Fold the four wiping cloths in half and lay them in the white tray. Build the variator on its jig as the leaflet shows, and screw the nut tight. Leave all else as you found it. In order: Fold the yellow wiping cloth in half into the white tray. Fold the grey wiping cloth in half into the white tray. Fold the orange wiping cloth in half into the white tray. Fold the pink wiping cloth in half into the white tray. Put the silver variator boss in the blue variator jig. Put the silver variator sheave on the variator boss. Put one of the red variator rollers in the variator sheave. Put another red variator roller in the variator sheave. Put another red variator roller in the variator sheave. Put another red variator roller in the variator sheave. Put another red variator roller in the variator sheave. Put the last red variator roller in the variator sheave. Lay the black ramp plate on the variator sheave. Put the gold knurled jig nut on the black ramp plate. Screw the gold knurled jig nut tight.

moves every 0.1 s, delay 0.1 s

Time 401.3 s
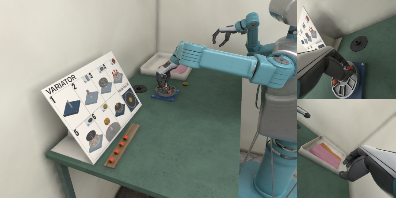C530 R607588576471594519422465552024t515527624i521566625m504566625e676606584 L519627512500600501593500537002t516466624i516442626m506455562e542564449

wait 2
Lt502491498
Lt501496499i500505498
Lt499500500i500499500
Lt500501500
Lt500501500i500498500
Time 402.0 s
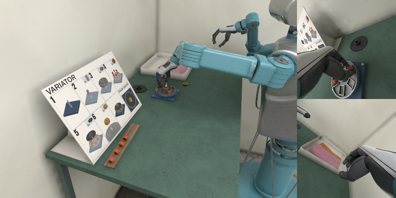C530 R607588576471594519422465552024t515527624i521566625m504566625e676606584 L519627512500600501593500537004t516467624i516441626m506455562e542564449

Lt500502500i500498500
Lt500503500i500497500
Lt500504500i500496500
Li499496500m500500502
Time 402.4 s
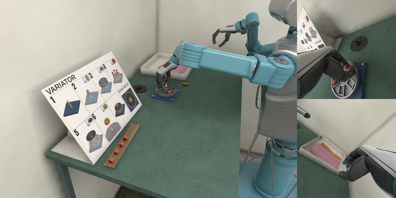C530 R607588576471594519422465552024t515527624i521566625m504566625e676606584 L519627512500600501593500537008t515469624i516438626m506455562e542564449

Lt500501500
Lm500501507
L500497500m500501504
L500492500m500501507
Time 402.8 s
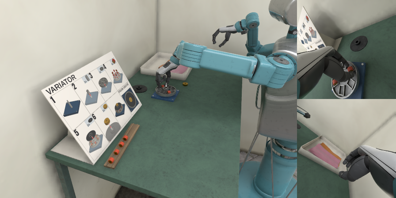C530 R607588576471594519422465552024t515527624i521566625m504566625e676606584 L519627512500600501593500537011t515471624i515434626m506456567e542564449

L500485500m500500505
L500479500t500501500m500500505
L499478498
L498479494501499500500m500500502
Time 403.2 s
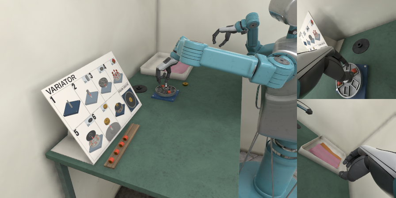C530 R607588576471594519422465552024t515527624i521566625m504566625e676606584 L519620512500600501593500537011t515471624i515434626m506456573e542562449

L494484484503498500500
L489488472506497499500
L486492465507495499500e496498459
L486497464505494500500e498500463
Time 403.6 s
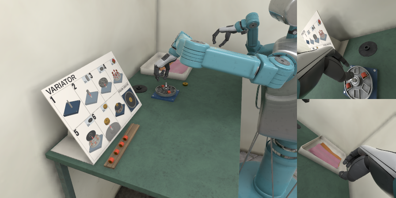C530 R607588576471594519422465552024t515527624i521566625m504566625e676606584 L515614503500600507591497541012t515472624i515434626m507457574e541559440

L486500464504493500500e500501464
L485502462504491500500
L484502459504490500500
L484502458504490501500
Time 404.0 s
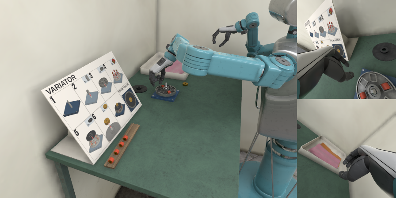C530 R607588576471594519422465552024t515527624i521566625m504566625e676606584 L509614488499599514586494551012t515472624i515434626m507457574e540560424

L484502458503489501500
L484503457503488500500
L483503457502488500500
L483503457502488500500
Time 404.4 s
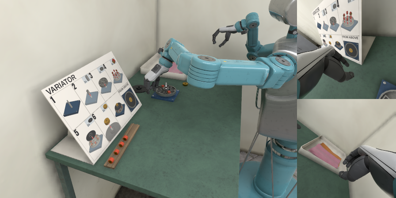C530 R607588576471594519422465552024t515527624i521566625m504566625e676606584 L501615470496598519577491564012t515472624i515434626m507457574e543564408

L484503459501488499500e509503477
L484504459500489499500
L484504460499489499500
L483505459498488499500
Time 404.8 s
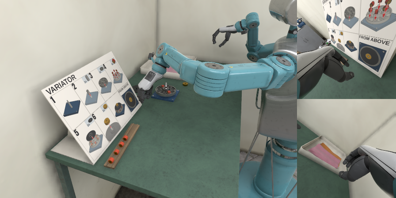C530 R607588576471594519422465552024t515527624i521566625m504566625e676606584 L494616452494598519565489576012t515472624i515434626m507457574e546566398

L483506459497488499500
L483506459496488498500
L484507460495488497500
L484507461495488498500
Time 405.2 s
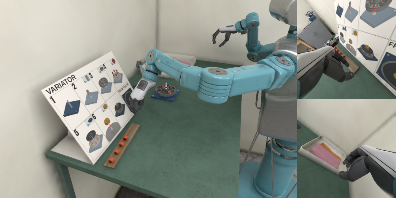C530 R607588576471594519422465552024t515527624i521566625m504566625e676606584 L486618434494599514550491586012t515472624i515434626m507457574e548569393

L485508464495489498500
L486508467495491498500
L488510471495494497500e497499505
L489510475495495497500
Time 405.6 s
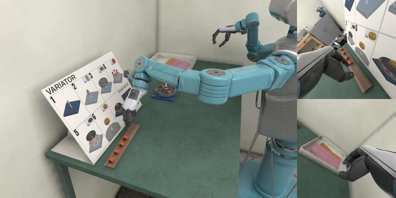C530 R607588576471594519422465552024t515527624i521566625m504566625e676606584 L480622419496600506536496593012t515472624i515434626m507457574e548570394

L491510479496497498500
L493513483496498498500
L495514489
L498513496
